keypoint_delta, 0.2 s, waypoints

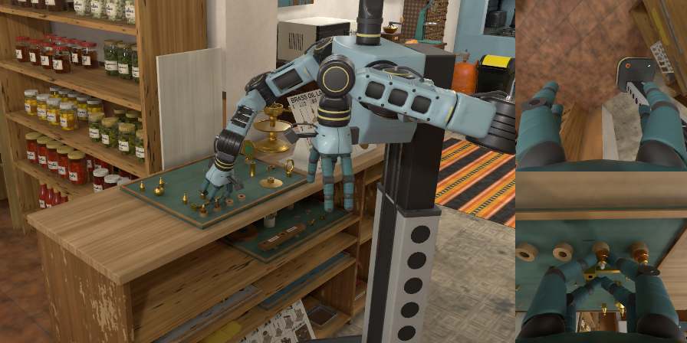R -128 708 1537, -26 93 25, -68 0 -73, 11, tips 19 -12 129, 19 14 131, -19 5 128, -19 -5 127. L 142 416 954, 0 100 0, -16 0 99, 112, tips 19 66 131, 19 -66 131, -19 -66 131, -19 66 131. Base. Camera 751, 1 37 93, 100 -1 0

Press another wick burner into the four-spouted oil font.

R499496500493501492508501508t500525486i500459470m500469476r500531476 L500500500500500499500500499 B500500500
